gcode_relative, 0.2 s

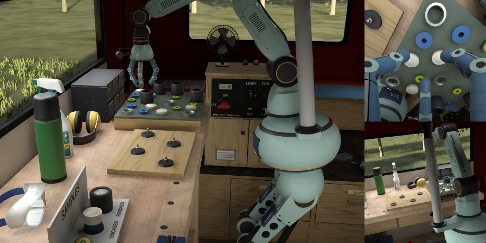R 514 44 186, 0 0 -100, 6 -100 0, 51, tips 0 -34 147, 29 17 146, -29 17 146. Base. Camera 184 1693 609, 10 -94 -33, -99 -11 0

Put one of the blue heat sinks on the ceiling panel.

G91 G1 X-0.1 Y1.0 Z-13.1 A0.0 B0.0 C0.0 S51.9
